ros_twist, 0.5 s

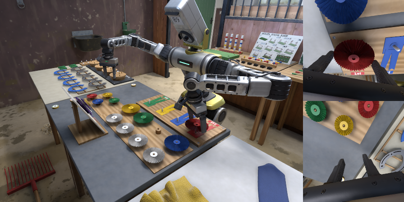R 401 -381 120, 0 0 -100, 64 -77 0, 48. L 306 283 69, -22 7 -97, -34 -94 1, 103. Base. Camera 893 721 537, -54 -71 -45, -80 60 0

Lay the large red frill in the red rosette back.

right_twist: {linear: {x: 0.000, y: 0.000, z: 0.000}, angular: {x: 0.00, y: 0.00, z: 0.00}}
right_gripper: {position: 0.048}
left_twist: {linear: {x: -0.001, y: -0.001, z: -0.024}, angular: {x: 0.00, y: 0.03, z: 0.00}}
left_gripper: {position: 0.101}
cmd_vel: {linear: {x: 0.000, y: 0.000}, angular: {z: 0.000}}
